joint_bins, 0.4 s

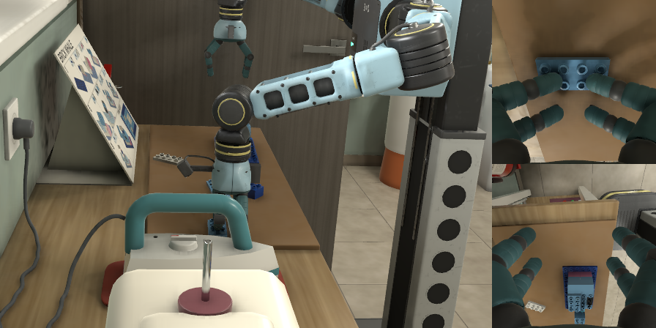R joints 109 70 -104 124 -83 90 56, 392 -260 157, 0 0 -100, -100 5 0, 77, tips 19 -46 131, 19 47 131, -19 46 131, -19 -45 131. L joints 91 75 -111 92 -91 70 -76, 450 437 10, 0 0 -100, -5 -100 0, 19, tips 19 18 108, 19 -18 109, -19 -18 109, -19 19 109. Torso joints 656. Base. Camera 583 1559 506, -13 -94 -31, -99 12 6

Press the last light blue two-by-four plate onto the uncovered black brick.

128 128 128 128 128 128 128 174 128 128 128 128 128 128 128 128 128 128 128 128 128 128 128 128 128 128 128 21 128 124 128 128 128 128 128 133 128 128 123 128 128 128 128 128
